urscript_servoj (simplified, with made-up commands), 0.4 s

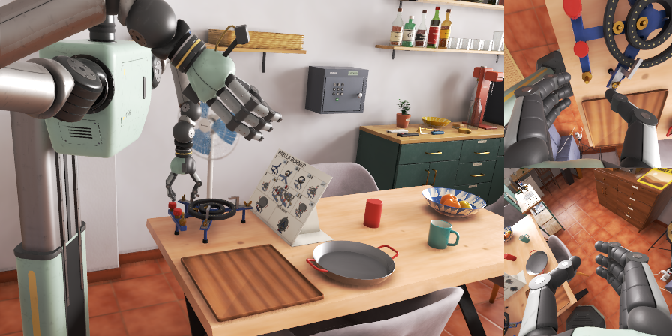R joints 53 102 -15 131 -69 4 -131, 495 -411 642, 79 9 -60, -4 -98 -19, 22, tips 0 -20 144, 23 19 147, 0 19 147, -23 19 147. L joints -1 105 -59 142 -33 -30 -47, 172 395 184, 1 0 -100, 96 27 1, 54, tips 0 36 145, 23 -34 146, 0 -36 147, -23 -35 146. Torso joints 882. Base. Camera 538 -1171 789, -7 95 -29, 99 10 6
right: servoj([0.9311, 1.7772, -0.2544, 2.2778, -1.1963, 0.0719, -2.2819])
right: rq_move(211)
right: set_thumb([0.000, -0.020, 0.144])
right: set_index([0.023, 0.019, 0.147])
right: set_middle([0.000, 0.019, 0.147])
right: set_ring([-0.023, 0.019, 0.147])
left: servoj([-0.0091, 1.8412, -1.0384, 2.4751, -0.5740, -0.5185, -0.8278])
left: rq_move(145)
left: set_thumb([0.000, 0.036, 0.145])
left: set_index([0.023, -0.034, 0.146])
left: set_middle([0.000, -0.036, 0.147])
left: set_ring([-0.023, -0.035, 0.146])
set_torso([0.882])
set_base([0.000, 0.000, 0.0000])

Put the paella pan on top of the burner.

right: servoj([0.9295, 1.7761, -0.2501, 2.2791, -1.1989, 0.0715, -2.2801])
left: servoj([-0.0094, 1.8415, -1.0404, 2.4744, -0.5714, -0.5186, -0.8299])
left: rq_move(144)
left: set_thumb([0.000, 0.037, 0.145])
left: set_index([0.023, -0.035, 0.147])
left: set_ring([-0.023, -0.036, 0.147])
set_base([0.000, 0.000, 0.0430])
